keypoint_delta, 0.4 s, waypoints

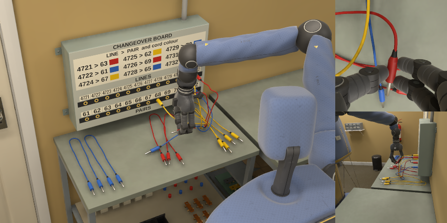R 94 1208 1507, -4 100 -2, 43 0 -90, 8, tips 0 -15 176, 15 17 178, -15 14 178. Base. Camera 1312, 2 60 80, 100 -3 0

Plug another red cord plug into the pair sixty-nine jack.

R503466515511500501486500512t500514494i500489496m500487495 B500500500
